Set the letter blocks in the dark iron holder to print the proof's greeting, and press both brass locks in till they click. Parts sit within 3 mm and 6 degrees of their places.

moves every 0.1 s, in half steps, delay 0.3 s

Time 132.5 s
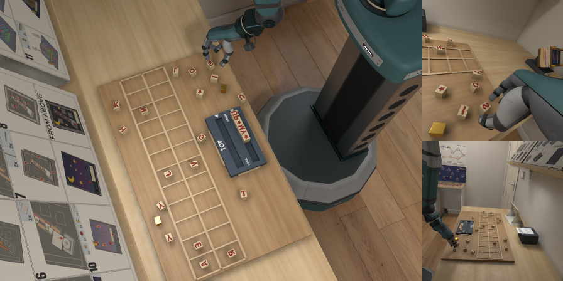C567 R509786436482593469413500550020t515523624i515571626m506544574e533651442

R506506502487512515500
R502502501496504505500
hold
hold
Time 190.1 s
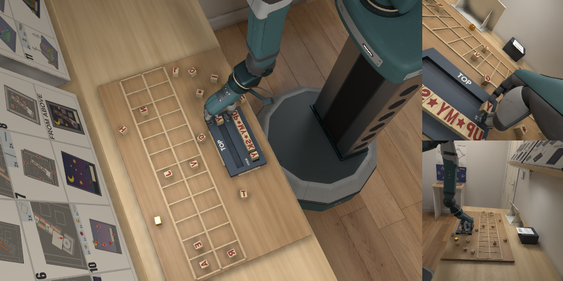C567 R511791389501600498407500463019t515524625i515571625m507544573e539650406

Ri500498500m500500498
R499498502m500500497
R498482506504496501500
R494466513506494502500i500499500
R482470538513492506500t500499500
R469482566518490510500t500497500i500501500m500500502
R463488581522488511500t500496501
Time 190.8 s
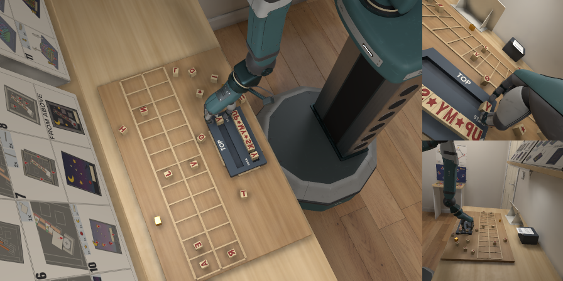C567 R511789389501600499407500462015t515527624i515570625m507544572e540649406

R463490585524488512500
R463496585524488512500m499500502
R463504587525488514500t500499500
R463510587525488514500m500500501
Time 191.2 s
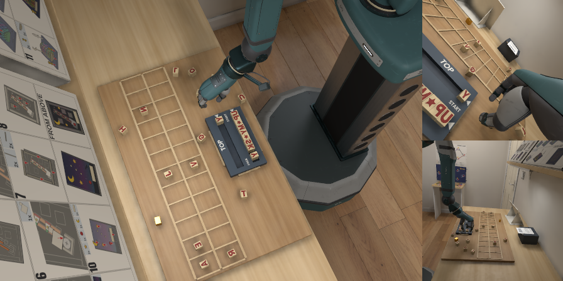C567 R505784402494599511410499456018t515525624i515570625m507544573e540644415

R466512582525488514500
R474514563519492512500
R483516543514494510500
R490510524
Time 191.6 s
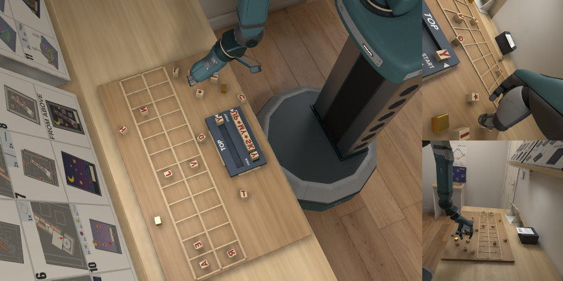C567 R497785420483595527415500448020t515523625i515571625m506544574e536646425

hold
R499498502500500500500
hold
R500502500
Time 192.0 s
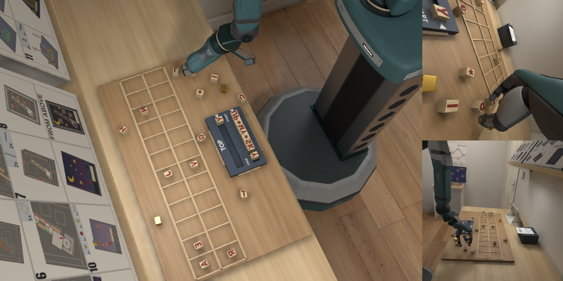C567 R492787430475590536417500444020t515523625i515571625m507544574e533650431

R499512497502498501500
R497520495502496501500
R497524495
R499520497t500506500i500495500
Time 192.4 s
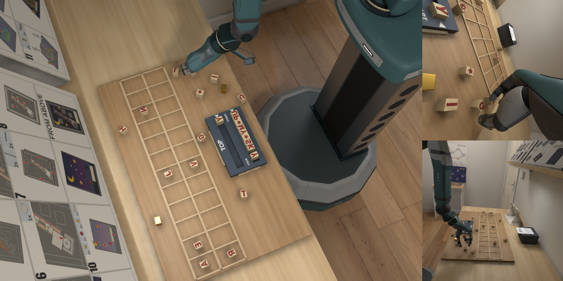C567 R492787430475590536417500444020t515523625i515571625m507544574e533650431

hold
R500502500t500505500i500495500
Rt500505500i500495500
Rt500504500i500495500
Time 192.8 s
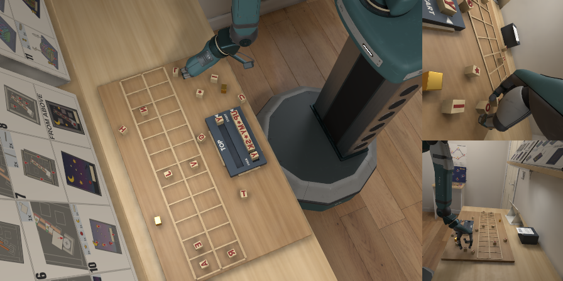C567 R492792429474589537418500442018t515524625i515570625m507544574e531655430

Rt500504500i500495500
R500500500t500501500i500499500
Rt500503499i500497499m500500498
Rm500500497
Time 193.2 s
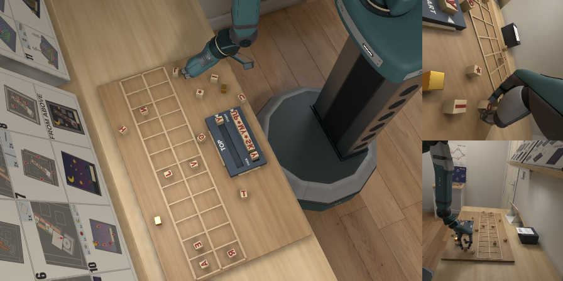C567 R492792429474589537418500442009t515530625i515564626m507544574e531655430

Rt500504499i501496499
R500502500m500500498
R497500501493510496500
R497500501484520491500
R497500501477530487500
R497500501473534485500
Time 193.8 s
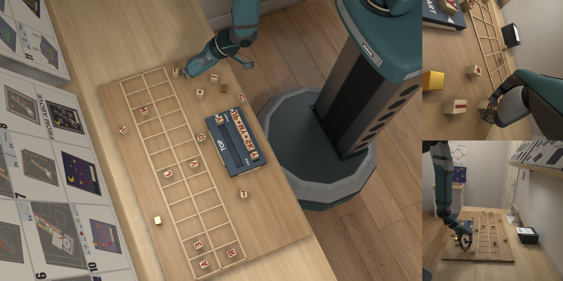C567 R492792429474589537418500442008t515531625i516563626m507544572e531655430

R497498501472536489500
R497498503471538491500
R497500503473540492500
R497500503473538494500
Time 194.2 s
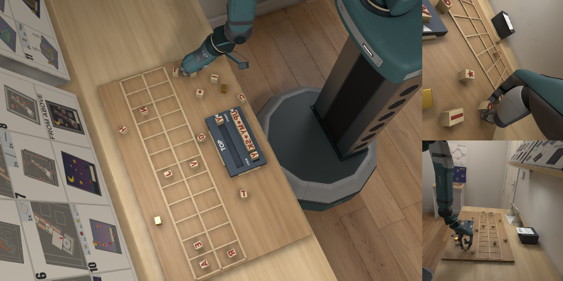C567 R492792429489596526409500460007t515531624i516563626m507544571e532653432

R499500502473538498500
R499502502473540500500
R501502504473540500500
R501502504474538502500
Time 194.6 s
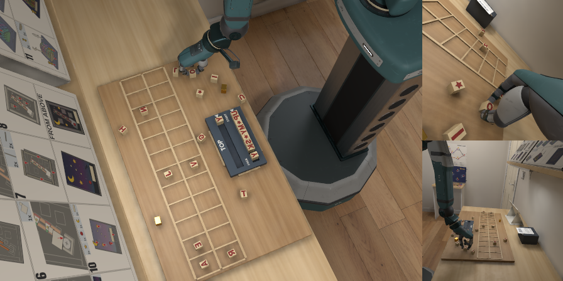C567 R492792429499600507401500487008t515531624i516563626m507544571e532652433

R501502503475534505500
R501498503480526504500
R503478499t502504499m500500499
R505458489500498500500
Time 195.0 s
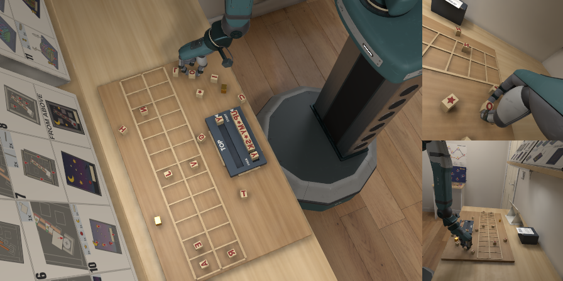C567 R492793429498599486401500517007t515531624i516563626m507544571e532653435

R519456460506482500500
R532466430509470499500
R540476412511464497500
R544484405511462499500
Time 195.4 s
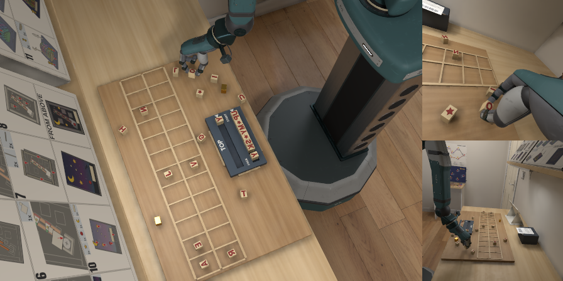C567 R492788428494597478404500527007t516531624i516563626m507544570e533650435

R545492403511460499500
R545496401511460499500
R546504399508460500500
R545510403508460502500
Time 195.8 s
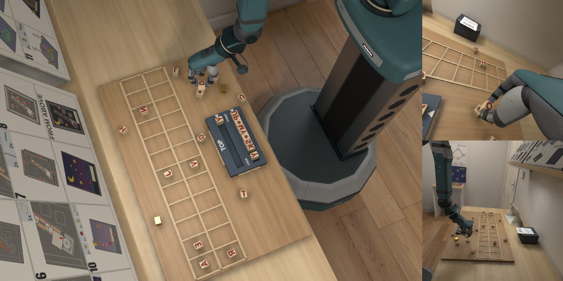C567 R500782411499599485400500502007t516531624i516563626m507544570e538643424

R537514421508466502500
R527512441504476501500
R514506467502488501500
hold
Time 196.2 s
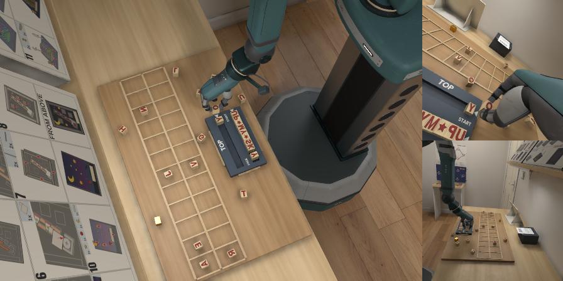C567 R510783392502600493404500473007t516531624i516563626m507544570e542643410

R504500495
hold
hold
hold
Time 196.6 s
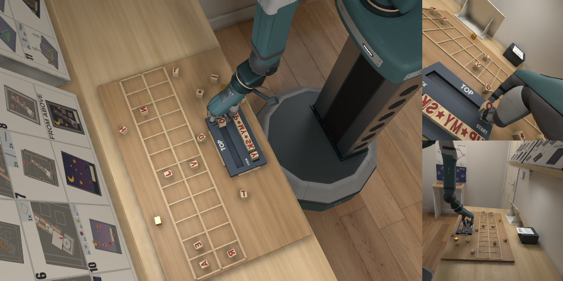C567 R513784385502600496408500462007t516531624i516563626m507544570e544644404

R502508501502496501500
R502514501503492503500
R500516500503494503500
R500514500
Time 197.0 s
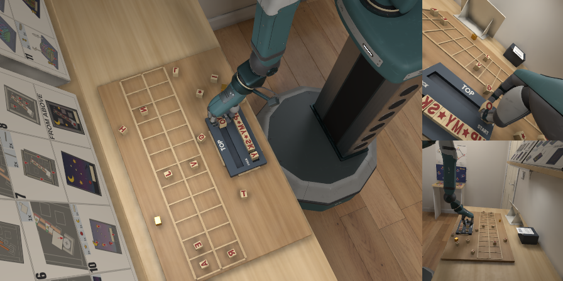C567 R513785384502600495408500462007t516531624i516563626m507544570e544644404

R500510500t499504499
R500506500
R500506500
R500508500
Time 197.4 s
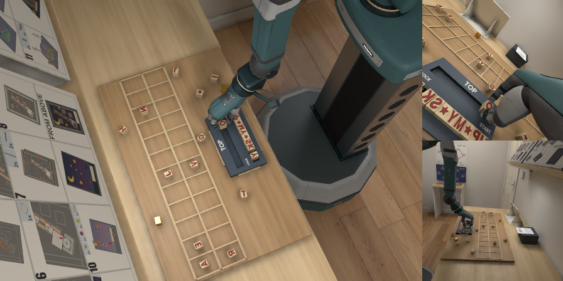C567 R514788384501600498409500459007t516531624i516563626m507544570e542647403

R499510502
R499510502
R498508506
R498504508502500501500
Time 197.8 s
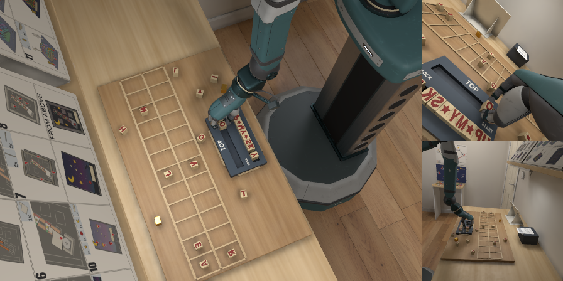C567 R514789384500600498409499459007t515531624i516563626m507544570e542649403

R498502506
R499502504t501503500
Rt500501500i500499500
R499502502t500499500i500501500
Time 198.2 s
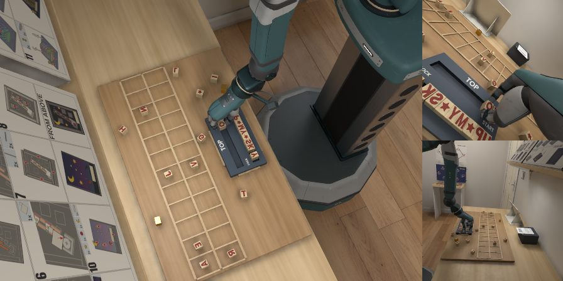C567 R513791385500600498409499459007t515531624i516563626m507544570e541650403

Rt500497500i500503500
Rt500495500i500506500
Rt499493500i499507500m500500502
Rt499493500i499506500
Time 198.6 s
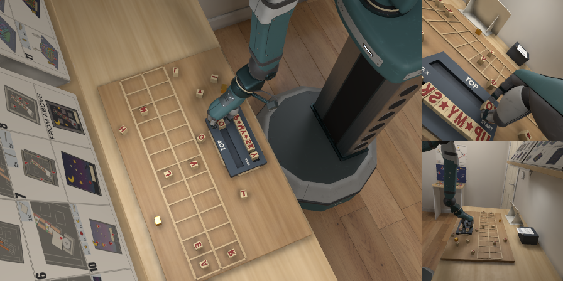C567 R513791385500600498409499459008t516531625i516563626m507544570e541650403

Rt499494500i499505500m500500502
Rm500500502
hold
Rt500501500i500501500
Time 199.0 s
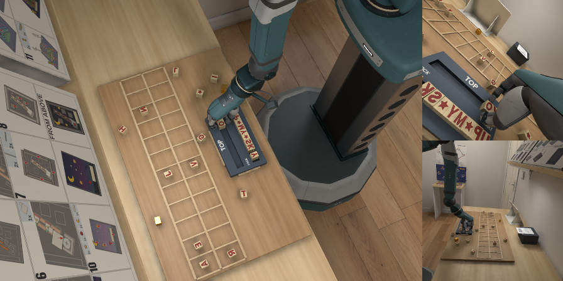C567 R513791386500600498409500459016t515525624i515569625m507544572e540650403

Rt500504500i500498500m500500499
hold
R500498500i500497500m500500498
R505482506502498501500
R512464516506496502500t500502500i500498500m500500498
R528466544510492503500t500501500i500499500m499500500
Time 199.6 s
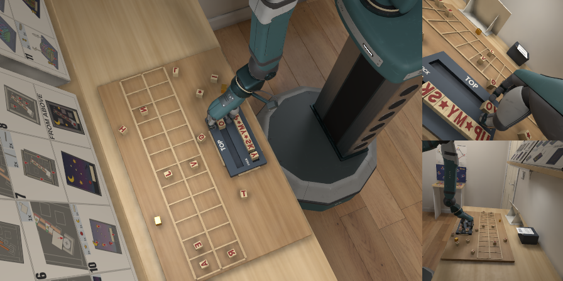C567 R513791386500600499409500459017t515525624i515570625m507544573e540650403

R545482571515490507500t500498500i500501500m499500502
R554496582517490507500t500497500m500500503
R554506582515492507500
R543512566513496506500m500500502
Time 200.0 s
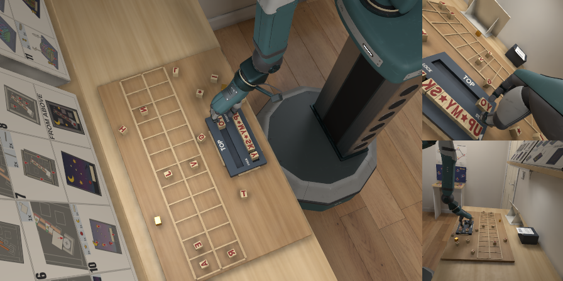C567 R516785390499600503410500456014t515527624i515568625m507544571e543645406

R530516545509498505500
R514510523
R503504509502500501500
hold
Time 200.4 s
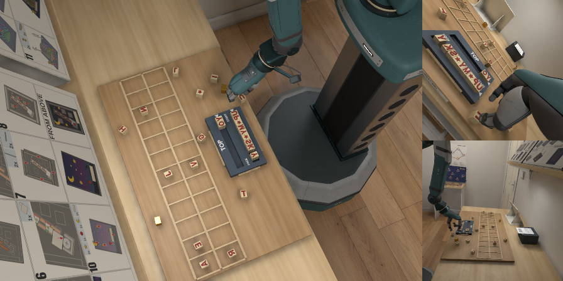C567 R527786406493599513413500451017t515524624i515569625m506544574e539646412

hold
R499504491500496500500
R499508483500494500500
R500514487
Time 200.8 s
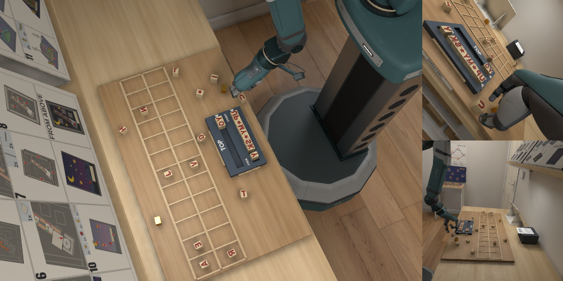C567 R529787410492599515413500450017t515525624i515569625m506543574e537649414

R502518494
R501520498
R500518500t500505500i500495500
hold
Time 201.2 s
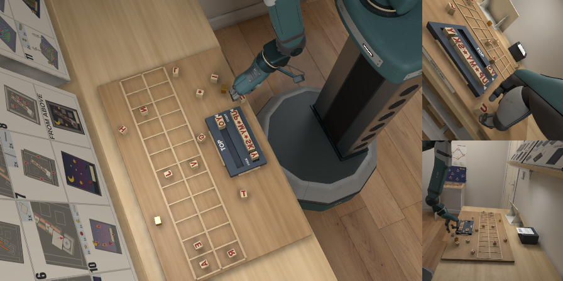C567 R528789407491599515415500448017t515525624i515569625m506543574e537650412

Rt500505500i500495500
Rt500504500i500495500
Rt500504500i500495500
Rt500504500i500495500
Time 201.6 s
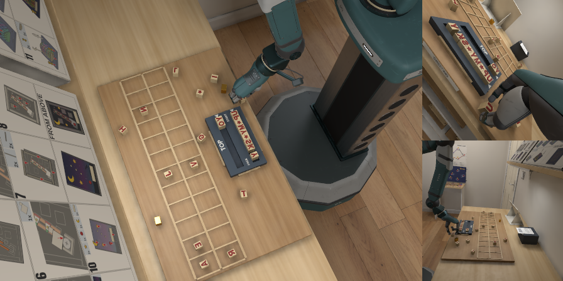C567 R528792407491599514415500448012t515528624i515566625m506544574e535654411

Rt500504500i501495500
Rt500502499i500497499m500500499
R500498500m500500498
R498480499i500498499m500500497
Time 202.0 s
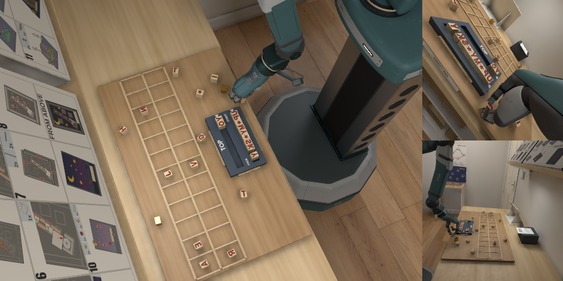C567 R528792407491599514415500448006t515532625i515561626m506544575e535654411

R488460498m500500497
R461456492500502500500
R433466488
R413482484500502500500
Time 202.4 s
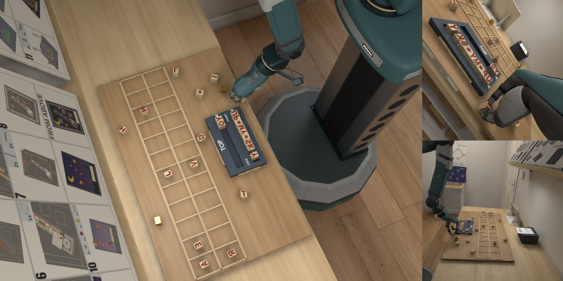C567 R528791407492599514415500448005t515532624i516560625m506544573e536652411

R407496484500504500500
R412514485
R426530488500502500500
R456538493
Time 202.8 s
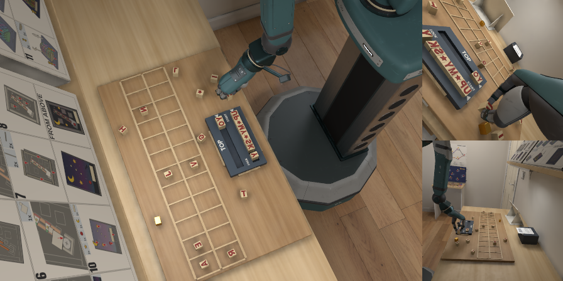C567 R516784405492599515414500449005t515532624i516560625m506544571e541643414

R482536497
R496524499
R500512500497502501500
R500506500489516496500
